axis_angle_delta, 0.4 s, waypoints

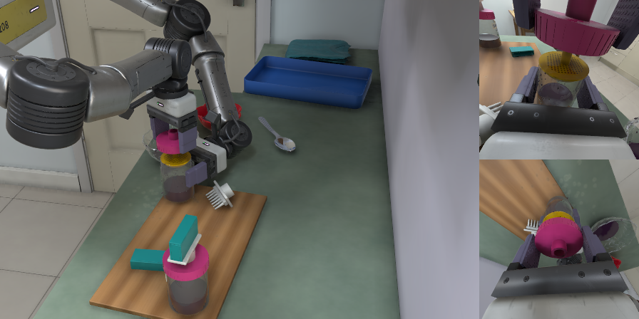R 434 -89 152, 0 0 -100, -85 53 0, 71. L 437 -86 70, -50 -86 -1, -86 50 0, 66. Base. Camera 745 -1005 690, -16 84 -53, 98 18 -1

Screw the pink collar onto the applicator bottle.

right position: 0.0 0.0 -0.6; rotation: -0.07 0.05 1.00 2.1; gripper: 6.2
left position: 0.0 -0.1 0.0; rotation: 0.89 0.15 0.42 0.1; gripper: 6.2
base: 0.0 0.0 0.0
